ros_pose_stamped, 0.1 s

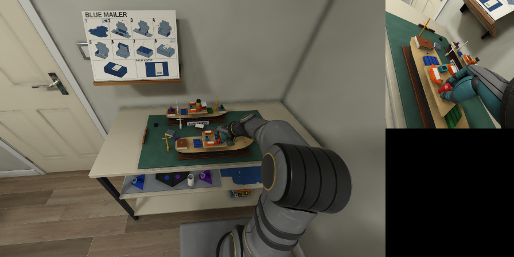R 480 -14 120, 5 3 -100, 87 49 6, 6, tips 12 27 105, 18 48 106, 4 44 105. Base. Head -5 44. Camera 21 152 645, 72 -6 -69, -8 -100 0
pose: {position: {x: 0.4803, y: -0.0144, z: 0.1200}, orientation: {x: 0.502, y: 0.864, z: 0.025, w: 0.014}}
gripper: {position: 0.0064}
thumb: {thumb_x: 0.0125, thumb_y: 0.0271, thumb_z: 0.1048}
index: {index_x: 0.0181, index_y: 0.0478, index_z: 0.1062}
middle: {middle_x: 0.0037, middle_y: 0.0443, middle_z: 0.1047}
base: {forward: 0.0000, left: 0.0000, turn_left: 0.000}
head: {pan: -0.082, tilt: 0.760}

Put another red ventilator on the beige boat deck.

pose: {position: {x: 0.4807, y: -0.0144, z: 0.1193}, orientation: {x: 0.502, y: 0.864, z: 0.025, w: 0.014}}
gripper: {position: 0.0097}
thumb: {thumb_x: 0.0125, thumb_y: 0.0251, thumb_z: 0.1048}
index: {index_x: 0.0176, index_y: 0.0493, index_z: 0.1062}
middle: {middle_x: 0.0037, middle_y: 0.0468, middle_z: 0.1045}
base: {forward: 0.0000, left: -0.0001, turn_left: 0.000}
head: {pan: -0.083, tilt: 0.760}
